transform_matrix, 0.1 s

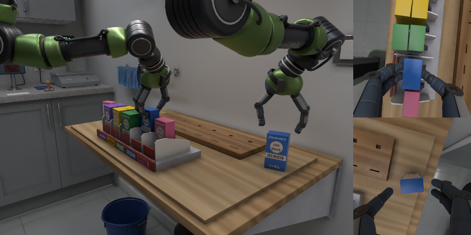R 626 -180 145, 13 5 -99, 35 -94 0, 78, tips 0 -48 145, 12 48 147, -12 47 147. L 404 132 154, -2 29 -96, 100 1 -2, 29, tips 0 23 145, 12 -23 147, -12 -22 147. Base. Camera -16 -538 338, 60 76 -25, 79 -62 0
right matrix: 0.927 0.352 0.130 0.626 0.348 -0.936 0.052 -0.180 0.140 -0.003 -0.990 0.145; gripper: 0.078; thumb: 0.000 -0.048 0.145; index: 0.012 0.048 0.147; middle: -0.012 0.047 0.147
left matrix: -0.007 1.000 -0.019 0.404 0.957 0.012 0.291 0.132 0.291 -0.016 -0.957 0.154; gripper: 0.029; thumb: 0.000 0.023 0.145; index: 0.012 -0.023 0.147; middle: -0.012 -0.022 0.147
base: 0.000 0.000 0.000

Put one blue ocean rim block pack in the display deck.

right gripper: 0.079
left matrix: -0.008 1.000 -0.015 0.407 0.958 0.012 0.288 0.132 0.288 -0.012 -0.958 0.136; gripper: 0.014; thumb: 0.000 0.013 0.142; index: 0.012 -0.014 0.144; middle: -0.012 -0.013 0.144
